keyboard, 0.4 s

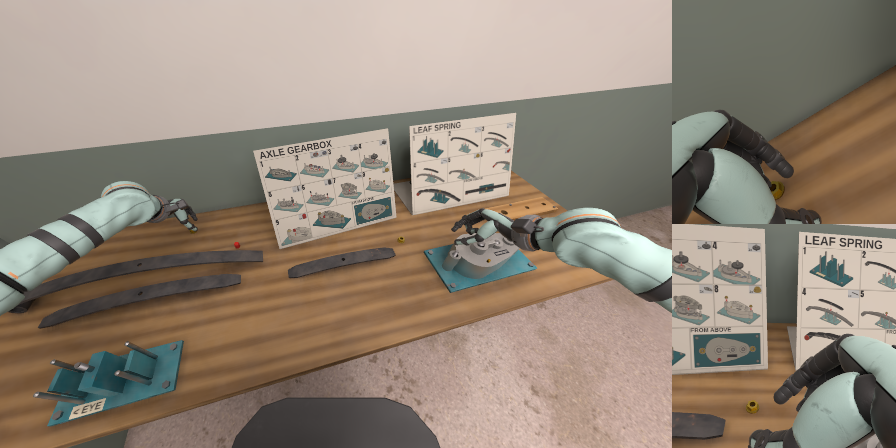R 277 397 344, -63 77 11, 18 0 98, 15, tips 13 20 104, 13 59 105, 5 36 62. L -412 484 465, 22 97 8, 39 -1 -92, 19, tips 12 -17 105, 13 -61 105, 5 -36 62. Base. Head 0 41. Camera 589, 0 73 69, 100 0 0

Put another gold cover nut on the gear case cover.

L> a63 f38 w51 k5 q6 j10 x1
